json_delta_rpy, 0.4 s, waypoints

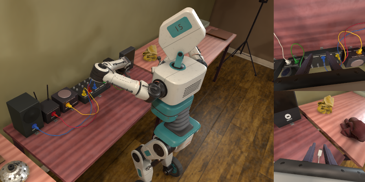R 408 -256 89, 49 -41 -77, -61 -79 4, 34. L 462 196 157, 43 8 -90, -18 98 0, 58. Base. Camera -583 1074 1180, 52 -59 -61, -68 -72 11

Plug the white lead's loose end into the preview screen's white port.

{"right": {"position": {"x": -21.1, "y": -2.8, "z": -25.4}, "rotation": {"roll": -0.4, "pitch": -4.7, "yaw": -6.4}}, "left": {"position": {"x": -23.4, "y": 45.1, "z": 6.3}, "rotation": {"roll": -0.8, "pitch": 5.8, "yaw": -0.1}, "grip": 0.55}, "base": {"forward": 0.2, "left": 0.0, "turn_left": 0.0}}
